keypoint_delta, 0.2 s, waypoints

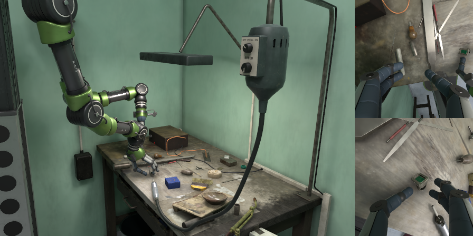R -147 627 1359, 45 89 8, 88 -42 -21, 38, tips 0 -10 143, 12 51 152, -12 39 147. L -191 489 1546, -1 100 9, 16 9 -98, 44, tips 0 31 145, 12 -30 147, -12 -30 147. Base. Camera 645, 0 25 97, 100 -1 0

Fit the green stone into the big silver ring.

R498490499489506503511496498t500484505i500494499m500498500 L499510490499502502516497513t500500500i500499500m500499500 B500500500
